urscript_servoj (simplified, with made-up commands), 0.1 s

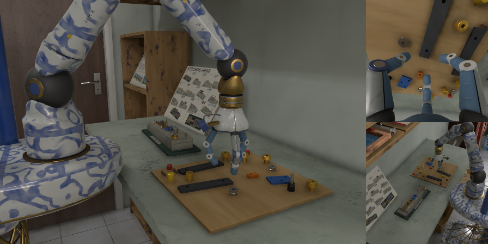R joints 40 32 18 109 -12 41 -87, 460 -189 64, 1 2 -100, 32 95 2, 63, tips 0 -46 147, 32 18 147, -30 17 147. Torso joints 588. Base. Camera 39 -784 351, 42 87 -24, 90 -44 -1
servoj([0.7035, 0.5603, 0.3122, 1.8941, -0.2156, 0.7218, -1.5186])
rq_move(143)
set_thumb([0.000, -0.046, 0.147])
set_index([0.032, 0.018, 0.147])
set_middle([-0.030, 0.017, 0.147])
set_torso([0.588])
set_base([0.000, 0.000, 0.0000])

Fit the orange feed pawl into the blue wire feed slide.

servoj([0.6618, 0.5958, 0.2862, 1.8282, -0.2124, 0.7407, -1.4415])
rq_move(181)
set_thumb([0.000, -0.034, 0.147])
set_index([0.021, 0.012, 0.147])
set_middle([-0.020, 0.011, 0.147])
